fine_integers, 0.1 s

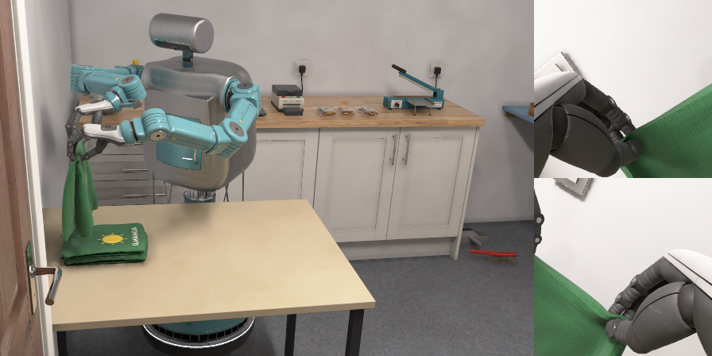R 626 23 318, 49 0 -87, 74 -54 41, 1, tips 15 41 123, 21 57 125, 5 57 124. L 730 123 316, 32 -51 -80, -61 53 -59, 3, tips 17 -41 122, 21 -57 124, 4 -59 125. Base. Camera 1837 1288 856, -82 -45 -35, -49 87 5
62566,2277,31793,24769,13631,6477,132,1489,4064,12289,2064,5670,12454,455,5722,12444,73029,12264,31610,-11257,26522,-9597,258,1723,-4053,12234,2136,-5750,12440,400,-5872,12466,0,0,0

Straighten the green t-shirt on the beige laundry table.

62887,1780,31805,24574,13576,6546,0,1646,5155,11894,2023,4847,12148,472,5382,12320,73384,11772,31642,-11252,26098,-9896,0,1624,-4951,11929,2054,-4997,12149,419,-5537,12324,-2,-1,-1
